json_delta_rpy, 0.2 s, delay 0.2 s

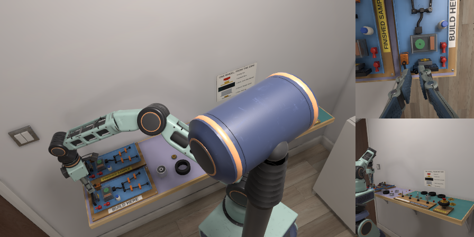R 555 354 90, 0 0 -100, -99 16 0, 17. Base. Camera -187 396 1005, 57 -43 -70, -68 -72 -11

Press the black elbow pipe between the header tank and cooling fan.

{"arm": {"position": {"x": 2.0, "y": -2.9, "z": 0.3}, "rotation": {"roll": -0.1, "pitch": -0.2, "yaw": -16.7}}}
